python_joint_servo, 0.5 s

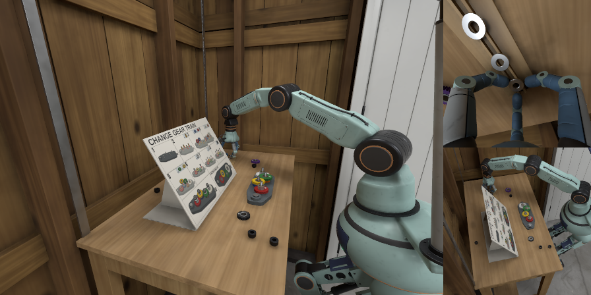R joints 32 51 51 6 69 18, 548 -348 15, 0 0 -100, 62 -79 0, 30, tips 0 -23 132, 20 11 133, -20 12 132. Torso joints 155. Base. Camera 215 718 404, 33 -90 -29, -94 -34 -2
arm.servo_j([0.555, 0.883, 0.884, 0.109, 1.206, 0.321])
arm.gripper.move(0.030)
arm.move_thumb(0.000, -0.023, 0.132)
arm.move_index(0.020, 0.011, 0.133)
arm.move_middle(-0.020, 0.012, 0.132)
torso.move(0.155)
base.move(0.000, 0.000, 0.000)

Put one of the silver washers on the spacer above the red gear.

arm.servo_j([0.555, 0.885, 0.882, 0.110, 1.206, 0.321])
arm.gripper.move(0.006)
arm.move_thumb(0.000, -0.019, 0.131)
arm.move_index(0.013, 0.008, 0.131)
arm.move_middle(-0.014, 0.008, 0.131)
